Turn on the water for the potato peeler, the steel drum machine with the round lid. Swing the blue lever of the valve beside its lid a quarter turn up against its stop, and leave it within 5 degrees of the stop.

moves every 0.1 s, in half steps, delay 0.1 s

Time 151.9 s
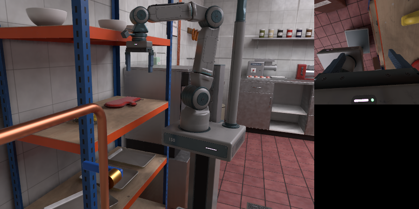C513 R476518512500600500414500551110e558455543

hold
R499510478500508500500
R501524447503518501500
R504536418504528500500
R507540404504534500500
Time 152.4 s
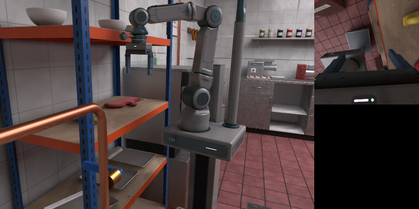C513 R476522505500600502418499558110e557455542

R508542403502536499500
R508544403498536501500
R510542407497536503500
R513540408497538503500
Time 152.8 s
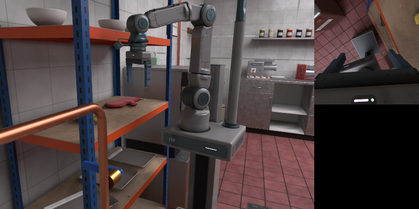C513 R477531485500600503436498577110e548454536

R512540410494536502500
R510540411493536503500
R509538414489536505500
R509536415487534506500
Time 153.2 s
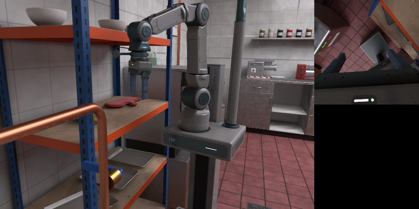C513 R479539466498600500458499591110e539454529

R507534419483532505500
R506534421481532506500
R506532421479530507500
R504530424475528507500
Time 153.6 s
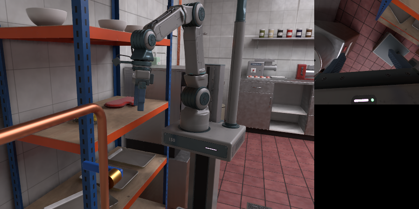C513 R481547449493599489481509598110e534456523

R503528425473524507500
R500526428471522508500
R501526430468518507500
R499524431467516505500
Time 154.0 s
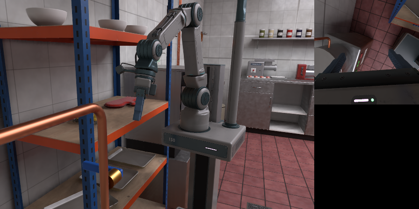C513 R481553433484595473497527596110e530457519

R498522434466514506500
R497520436464512507500
R496518439464510507500
R493514442464508507500
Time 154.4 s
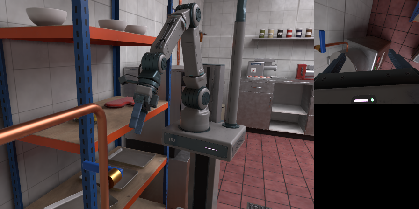C513 R480558418475583450504553585110e527458513

R492514445464506507500
R492512447464506507500
R493510449463504505500
R492508451463502505500
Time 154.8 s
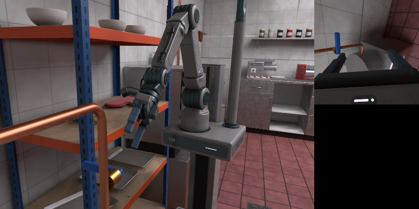C513 R479560406470566432505573569110e524461506

R488508457463500505500e471520462
R491506458464498507500e472524460
R492502460464498507500
R489502463463498505500
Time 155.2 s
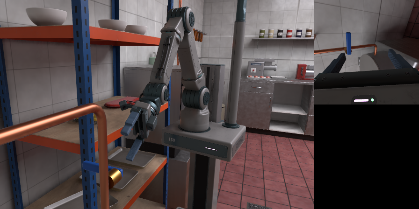C513 R477562398467545417501588548110e518466498

R488500468463496505500
R489500470464494507500
R492498475468494507500
R495496483474494505500
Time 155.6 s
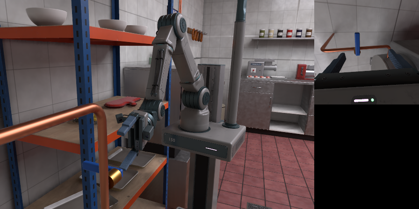C513 R475562392469524408496596527110e511472492

R496496491482496503500
R498498496
hold
hold
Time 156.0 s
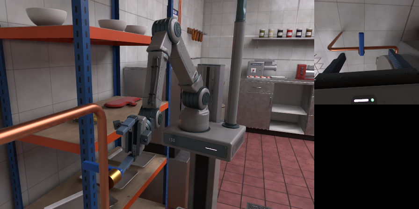C513 R474562390470514405494598516110e506477488

R498500496499500498460
R484496472495504498460
R466494447488508497460
R458494427485510496475
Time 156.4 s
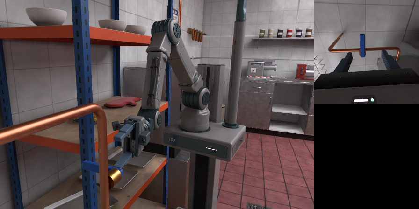C513 R472561387469512406495599514066e505478487

R456494423485510496500
R462492427485510496500
R469494437485510496500
R478496453490508498500
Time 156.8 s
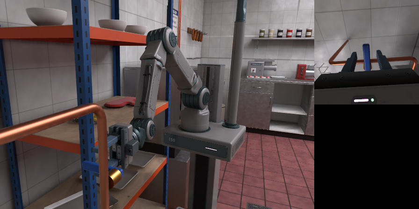C513 R462560370462501408499600502049e500489477

R487498469
R494498485
hold
R500500500
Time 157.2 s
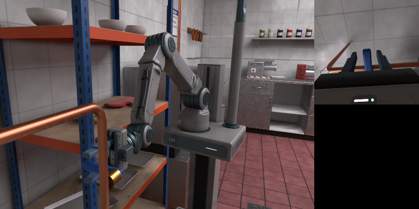C513 R460560366460500408499600500049e500492474

hold
R500500500500500500460
R500500500500500500460
R500500500500500500467
hold
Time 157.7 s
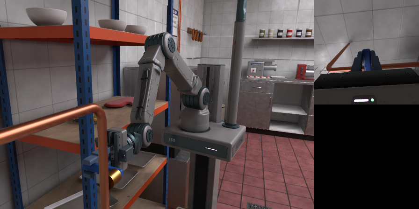C513 R460560366460500408499600501018e500492474

R500496500501500502500
R500490500505500511500
R502484499508500525500
R503474501514500538500
R504464500514500544500
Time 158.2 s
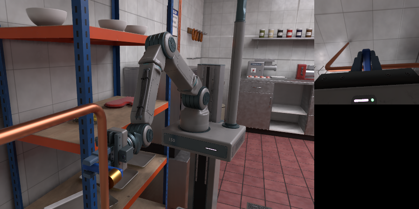C513 R461560366460501408495600503020e501491474

R506456499515500546500
R510456498515500546500
R512448497514500544500
R514450496514500544500
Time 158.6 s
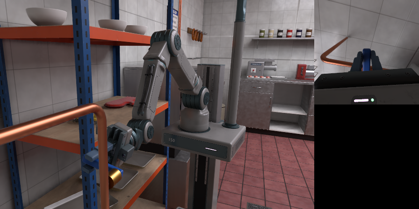C513 R461556365460501408465592516021e507487474

R517452495514500542500e540482496
R519452494512500543500e539486494
R521454493512500543500e537486495
R525456492514498542500
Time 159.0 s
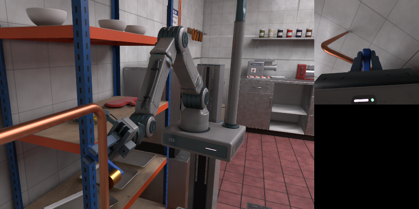C513 R463552365460501408445580525021e512485473

R527456491514498542500
R528458490512498543500
R532460488512498543500
R534462488512498543500
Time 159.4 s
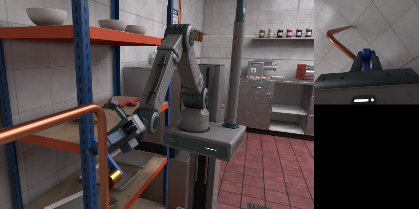C513 R466548363460501408426559533020e518483473

R536466487512498543500
R538468486512498543500
R538470486514498544500
R539472485514498544500
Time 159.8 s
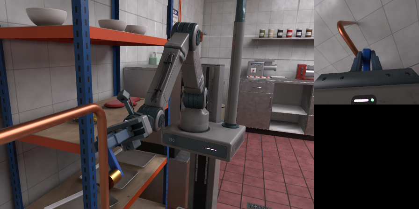C513 R469545362460500408414534538020e524482471

R541476485514498544500
R543480484514496544500
R543482484514496544500
R543486484516496543500
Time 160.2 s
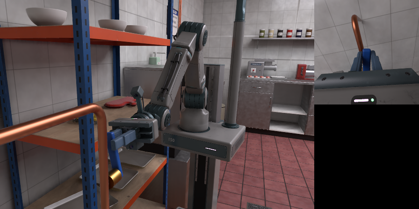C513 R474543360460500408408503540021e531482470

R541488485514498538500
R538490486512498532500
R532490488
R532488488504496515500
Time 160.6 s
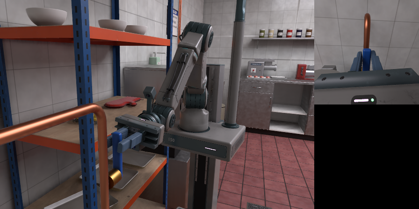C513 R476543359460499409410483540022e534482469

R532488488
R532488488504496509500
hold
hold
R517498495502498504540
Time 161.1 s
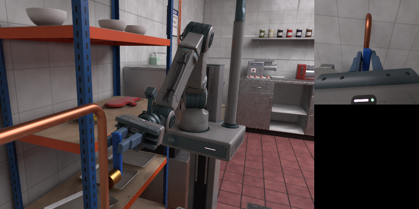C513 R476543359460499408410481540022e534483468

R505500507500500500540
R506502530500502500540
R504506559503502501540
R514504583503502501540e517464539
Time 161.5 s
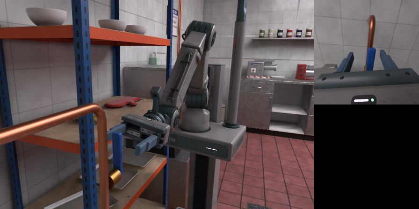C513 R480543362460498408410481539082e535481469

R528504595501500502512e519460544
R532504589500500500500
R524502572
R515502539
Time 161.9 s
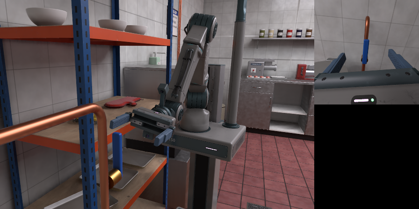C513 R485543382460499408410481540110e538472480

R507502512
R502502499
R502500499
hold
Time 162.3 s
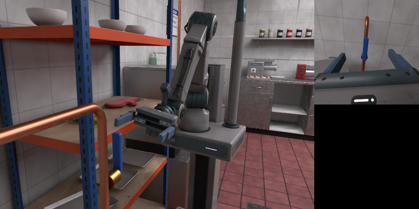C513 R486543383460499408410481540110e539472480

hold
R502500499
hold
hold
R500500500
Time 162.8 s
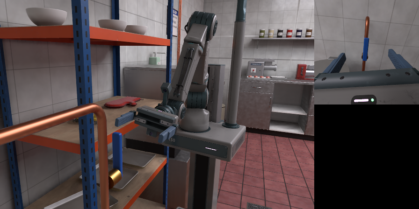C513 R487543383460499408410481539110e539472481

hold
hold
hold
hold
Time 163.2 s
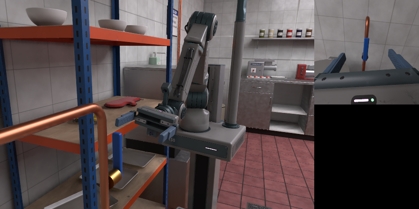C513 R487543383460499408410481539110e539472481

hold
hold
hold
